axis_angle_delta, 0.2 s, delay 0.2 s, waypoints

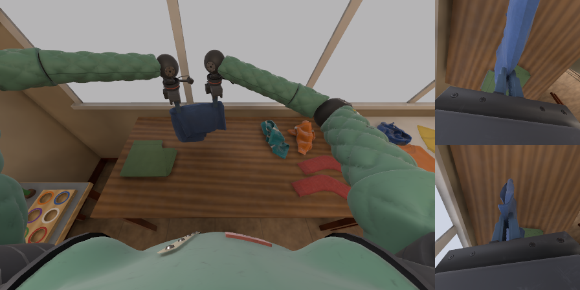R 773 15 317, 0 0 -100, -97 -24 0, 7. L 730 200 317, 0 0 -100, -97 -23 0, 7. Base. Head 0 52. Camera 142 3 793, 61 0 -80, 0 -100 0

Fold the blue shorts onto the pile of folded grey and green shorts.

right position: -2.0 2.1 0.0; rotation: -0.01 0.00 -1.00 12.4; gripper: 0.4
left position: 1.9 2.7 0.1; rotation: 0.02 -0.01 -1.00 12.3; gripper: 0.4
base: 0.0 0.1 0.0
head: 0.1 -0.1
